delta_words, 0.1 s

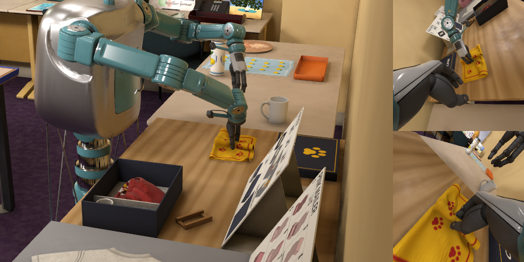R 151 849 1965, 0 100 0, 20 0 98, 0, tips 14 34 125, 19 48 125, 4 48 125. L 170 714 2177, 0 100 0, -27 0 96, 29, tips 15 -25 124, 21 -69 125, 4 -69 125. Base. Camera 865, 1 38 93, 100 -2 0

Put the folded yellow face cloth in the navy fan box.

R up 18 tipaway 0t502520493i500490496m500495498 L right 0 open 1t500500500i500499500m500500500 B500500500
